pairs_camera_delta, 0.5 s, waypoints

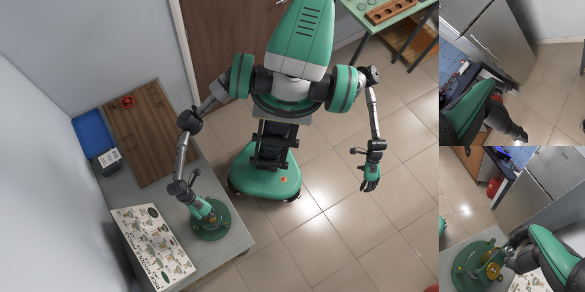R -62 280 1322, 4 38 92, 81 52 -25, 21, tips 15 29 124, 24 66 126, 6 65 125, -10 40 64, -21 39 58. L 710 165 1506, 5 37 93, 1 -93 37, 96, tips 15 12 123, 21 -101 126, 4 -106 126, -13 -107 122, -28 -104 102. Base. Camera 1609, -5 -39 -92

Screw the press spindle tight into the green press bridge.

R: position x=+1 y=-1 z=+0 rotation rx=+2.4 ry=+23.8 rz=+56.9 grip=-15 thumb thumb_x=+2 thumb_y=+13 thumb_z=-3 index index_x=-1 index_y=-9 index_z=-2 middle middle_x=+0 middle_y=-7 middle_z=-3 ring ring_x=+0 ring_y=+0 ring_z=-6 little little_x=+0 little_y=+0 little_z=-5 | L: position x=+0 y=+0 z=+0 thumb thumb_x=+0 thumb_y=+0 thumb_z=+0 index index_x=+0 index_y=-4 index_z=-1 middle middle_x=+0 middle_y=+0 middle_z=+0 little little_x=+0 little_y=+0 little_z=+0 | base forward=+0 left=+0 turn_left=+0.0
